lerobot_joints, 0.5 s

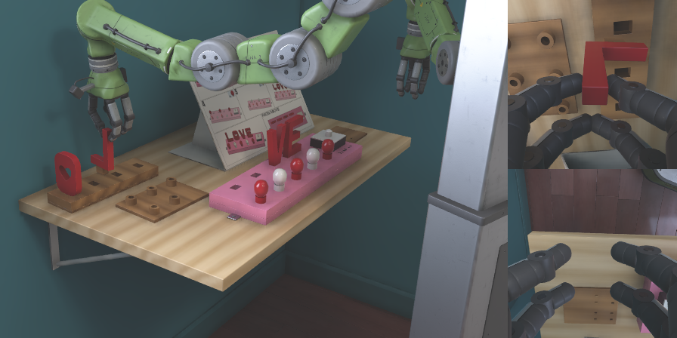R joints 33 -23 77 61 115 154 -29, 406 -407 175, 0 0 -100, -35 94 0, 30, tips 18 -23 146, 18 23 147, -18 23 146, -18 -23 147. L joints 20 32 34 37 140 131 -60, 616 359 157, 2 -14 -99, 99 11 1, 12, tips 18 15 146, 18 -13 146, -18 -5 145, -18 5 146. Torso joints 767. Base. Camera -723 1113 732, 69 -60 -40, -64 -76 4
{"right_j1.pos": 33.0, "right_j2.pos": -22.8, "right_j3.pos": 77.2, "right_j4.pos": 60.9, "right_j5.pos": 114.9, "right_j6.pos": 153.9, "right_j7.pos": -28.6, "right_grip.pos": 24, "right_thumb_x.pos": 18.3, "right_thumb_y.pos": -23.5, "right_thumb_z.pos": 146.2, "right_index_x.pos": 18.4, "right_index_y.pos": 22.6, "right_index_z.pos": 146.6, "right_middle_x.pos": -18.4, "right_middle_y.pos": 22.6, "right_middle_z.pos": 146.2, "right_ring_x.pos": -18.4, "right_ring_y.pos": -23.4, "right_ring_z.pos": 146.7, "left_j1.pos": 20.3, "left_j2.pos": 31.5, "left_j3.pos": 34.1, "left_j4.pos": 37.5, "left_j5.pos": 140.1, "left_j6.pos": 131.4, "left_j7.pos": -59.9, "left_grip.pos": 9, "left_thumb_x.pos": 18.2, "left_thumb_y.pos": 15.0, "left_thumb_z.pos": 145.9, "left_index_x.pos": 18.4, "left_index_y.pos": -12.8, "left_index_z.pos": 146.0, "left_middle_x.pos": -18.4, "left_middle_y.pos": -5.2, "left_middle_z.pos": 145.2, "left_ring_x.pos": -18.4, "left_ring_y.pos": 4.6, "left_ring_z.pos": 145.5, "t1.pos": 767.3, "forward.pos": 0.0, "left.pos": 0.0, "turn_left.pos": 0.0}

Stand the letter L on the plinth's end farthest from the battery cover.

{"right_j1.pos": 33.0, "right_j2.pos": -22.7, "right_j3.pos": 77.1, "right_j4.pos": 60.8, "right_j5.pos": 114.9, "right_j6.pos": 153.8, "right_j7.pos": -28.5, "right_grip.pos": 24, "right_thumb_x.pos": 18.3, "right_thumb_y.pos": -23.5, "right_thumb_z.pos": 146.3, "right_index_x.pos": 18.4, "right_index_y.pos": 22.3, "right_index_z.pos": 146.7, "right_middle_x.pos": -18.4, "right_middle_y.pos": 23.5, "right_middle_z.pos": 146.4, "right_ring_x.pos": -18.4, "right_ring_y.pos": -23.8, "right_ring_z.pos": 146.4, "left_j1.pos": 12.2, "left_j2.pos": -2.0, "left_j3.pos": 68.7, "left_j4.pos": 42.0, "left_j5.pos": 124.6, "left_j6.pos": 148.3, "left_j7.pos": -101.2, "left_grip.pos": 0, "left_thumb_x.pos": 18.2, "left_thumb_y.pos": -4.5, "left_thumb_z.pos": 136.3, "left_index_x.pos": 18.4, "left_index_y.pos": 15.5, "left_index_z.pos": 130.7, "left_middle_x.pos": -18.4, "left_middle_y.pos": 19.2, "left_middle_z.pos": 130.0, "left_ring_x.pos": -18.4, "left_ring_y.pos": -20.8, "left_ring_z.pos": 129.2, "t1.pos": 767.4, "forward.pos": -0.1, "left.pos": 0.1, "turn_left.pos": 0.0}
